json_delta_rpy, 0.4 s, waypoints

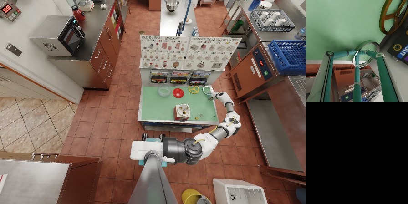R 661 -653 910, 54 -2 -84, 84 -3 54, 3, tips 0 -12 199, 6 4 200, -3 3 199. Base. Camera 34 -9 2026, 40 3 -92, 6 -100 -1

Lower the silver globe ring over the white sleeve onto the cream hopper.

{"arm": {"position": {"x": -10.9, "y": 0.3, "z": 31.3}, "grip": 0.00, "thumb": {"thumb_x": 0.0, "thumb_y": 6.6, "thumb_z": -1.9}, "index": {"index_x": -9.9, "index_y": -6.1, "index_z": -4.5}, "middle": {"middle_x": 9.0, "middle_y": -6.6, "middle_z": -4.0}}, "base": {"forward": 0.1, "left": 0.0, "turn_left": 0.0}}
